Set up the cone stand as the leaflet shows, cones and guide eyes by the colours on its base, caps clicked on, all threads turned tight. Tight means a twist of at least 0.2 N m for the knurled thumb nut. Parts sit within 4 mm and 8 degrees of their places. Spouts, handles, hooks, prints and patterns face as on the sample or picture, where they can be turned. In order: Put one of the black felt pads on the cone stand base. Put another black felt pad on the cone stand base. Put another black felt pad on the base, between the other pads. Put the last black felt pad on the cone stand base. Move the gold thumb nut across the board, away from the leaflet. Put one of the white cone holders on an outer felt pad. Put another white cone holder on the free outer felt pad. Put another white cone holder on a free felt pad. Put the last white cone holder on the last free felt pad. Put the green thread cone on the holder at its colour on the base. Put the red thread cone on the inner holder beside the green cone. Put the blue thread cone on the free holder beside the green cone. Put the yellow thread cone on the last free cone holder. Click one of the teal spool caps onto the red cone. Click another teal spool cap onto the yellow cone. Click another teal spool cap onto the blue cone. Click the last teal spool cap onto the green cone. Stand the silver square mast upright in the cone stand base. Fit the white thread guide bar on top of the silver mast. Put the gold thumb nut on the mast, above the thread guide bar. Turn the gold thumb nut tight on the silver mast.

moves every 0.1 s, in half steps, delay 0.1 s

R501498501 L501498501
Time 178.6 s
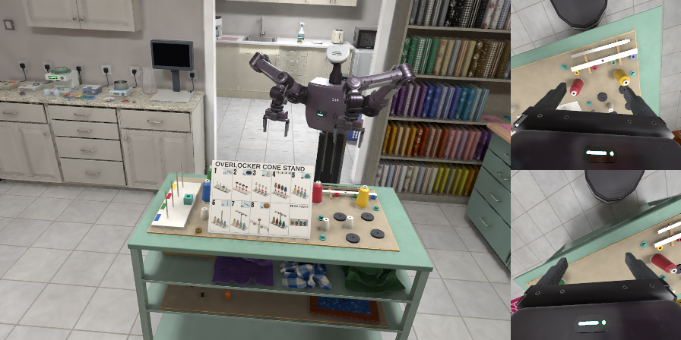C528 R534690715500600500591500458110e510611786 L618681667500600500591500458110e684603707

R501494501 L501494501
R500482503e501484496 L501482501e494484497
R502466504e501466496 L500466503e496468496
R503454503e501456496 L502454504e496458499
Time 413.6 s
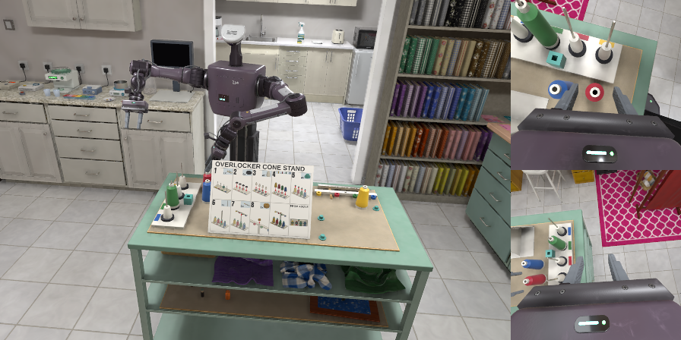C528 R364668659496582443400500507046e351624769 L448720665450586494489500599066e554635673

hold
L501498501
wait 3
L503504500
L503512500
L501526501
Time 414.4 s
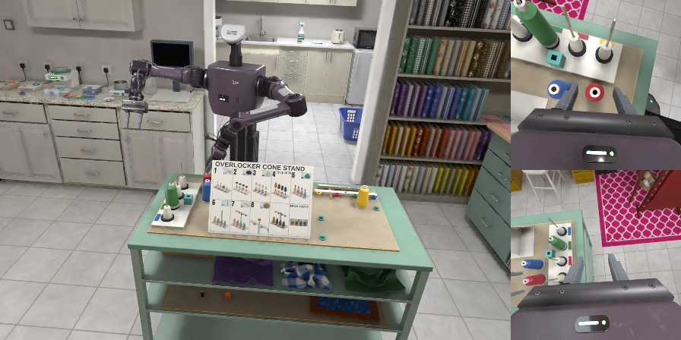C528 R364668659496582443400500507046e351624769 L449721664450586494489500599066e554636673

L501536501
L503542503
L503542500e484512496
L503532500e486512498
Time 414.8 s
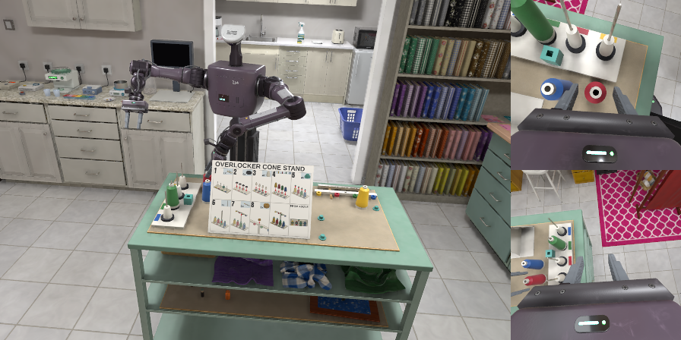C528 R364668659496582443400500507046e351624769 L448729664450587495489500599066e552640673

L501518501
L503508503
hold
hold
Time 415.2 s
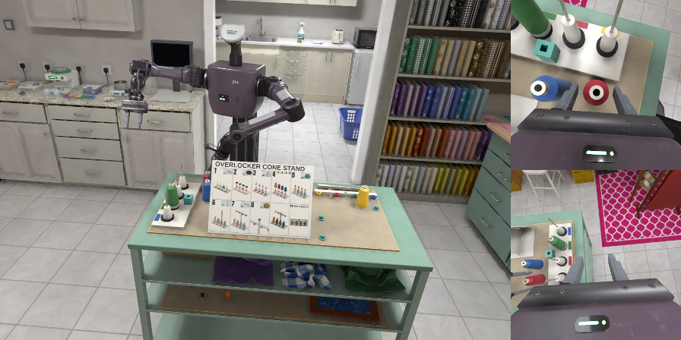C528 R364668659496582443400500507046e351624769 L448733664450586494489500599066e552641673

L501498501500500500475
hold
hold
hold
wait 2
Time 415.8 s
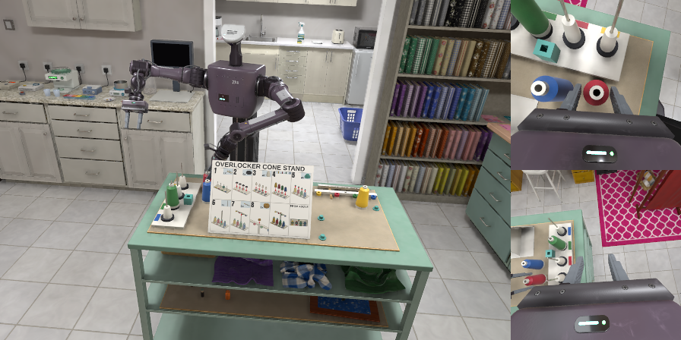C528 R364668659496582443400500507046e351624769 L448733664450586494489500599047e552641673

hold
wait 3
L501484501
L501466501
L496440499
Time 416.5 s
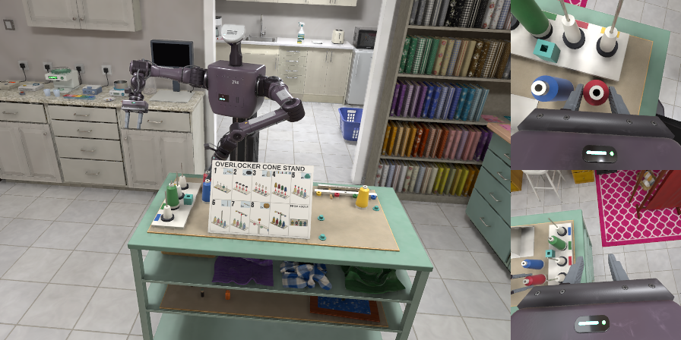C528 R364668659496582443400500507046e351624769 L448731664450586494489500599047e552640673

L487420493500498500500
L471412484499496499500
L457414476500494500500
L453414471500492500500
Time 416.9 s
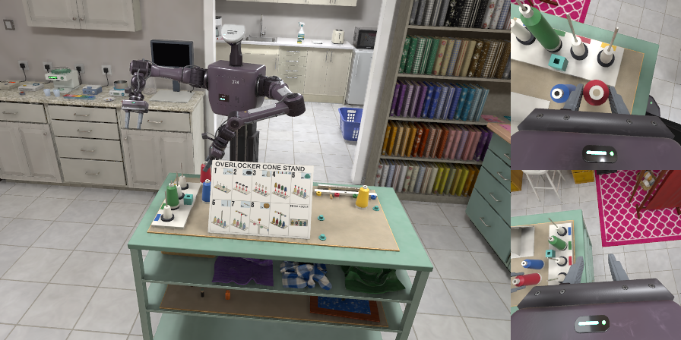C528 R364668659496582443400500507046e351624769 L444714661450587493487501599047e549632672

L453416471500492500500e450456494
L453414471500494500500
L454414473500494500500
L453414474499492501500
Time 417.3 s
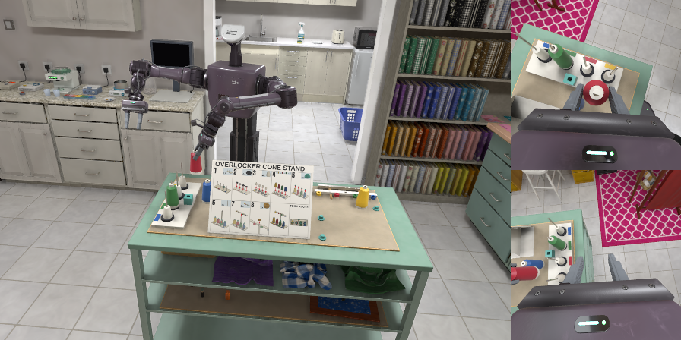C528 R364668659496582443400500507046e351624769 L433695654451587491482500598047e539622671

L450424472499492501500
L440456462500490500500
L434492459500490500500
L453528471499492501500
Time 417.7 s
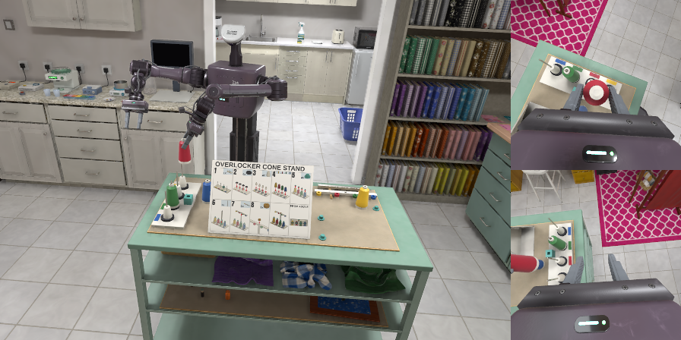C528 R364668659496582443400500507046e351624769 L420683647452587488475500597047e524618672

L476544485
L496534496499498501500
L506516500
L506504503
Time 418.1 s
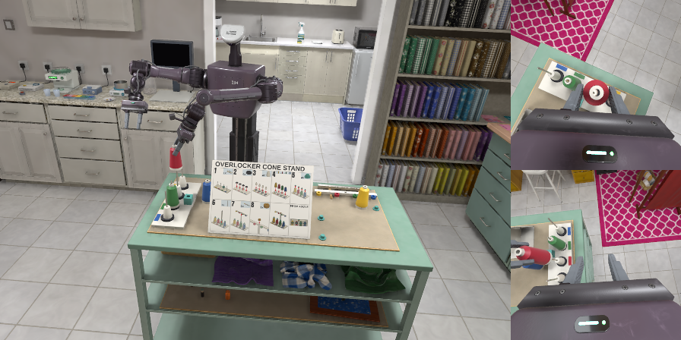C528 R364668658496582443400500507046e351624769 L414690643452587486472500596047e520622671

L503502503
hold
hold
hold
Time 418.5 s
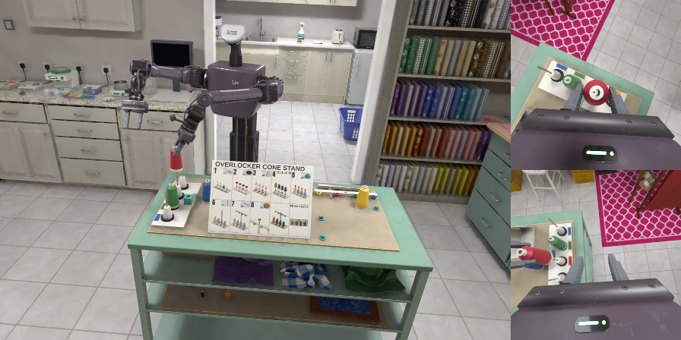C528 R364668659496582443400500507046e351624769 L414691643452587486472500596047e520622671

hold
hold
hold
hold
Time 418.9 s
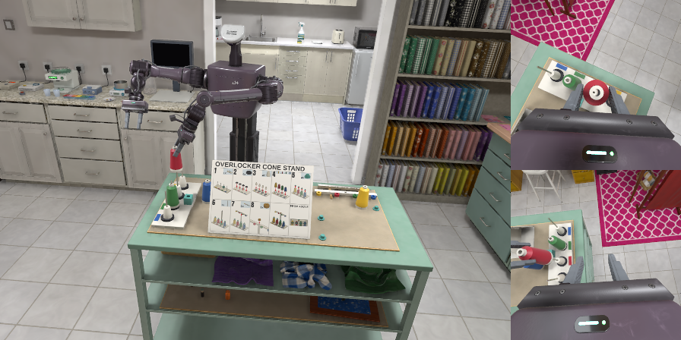C528 R364668659496582443400500507046e351624769 L414691643452587486472500596047e520622671

L504496501
hold
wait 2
L503504500
L501512499
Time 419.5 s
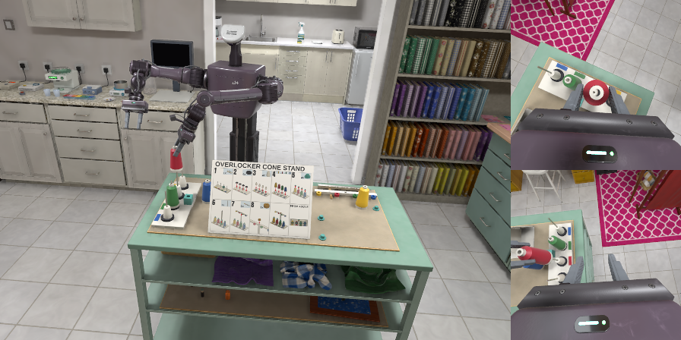C528 R364668659496582443400500507046e351624769 L414690643452586486472500596047e520622671

L501524501
L503536503
L504554501500500500500
L504568501
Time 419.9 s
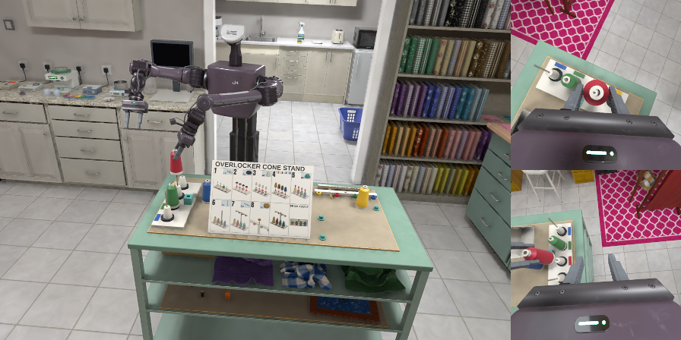C528 R364668659496582443400500507046e351624769 L414697643452587486472500596047e520626671

L504572501
L503572500
L503574503
L503568503
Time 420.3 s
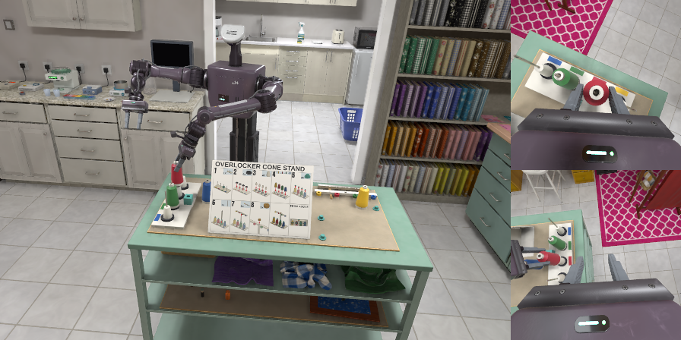C528 R364668659496582443400500507046e351624769 L414714643452587486472500596047e518635670

L504552501
L504534501
L503522503
L503516503500500500514
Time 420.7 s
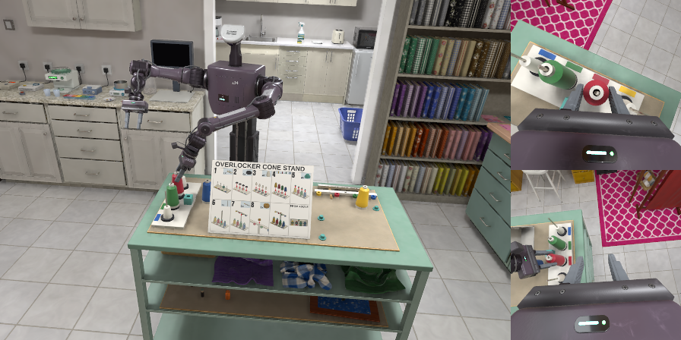C528 R364668659496582443400500507046e351624769 L414725643452587486472500596047e517640671

L501506501
hold
L504500501
hold
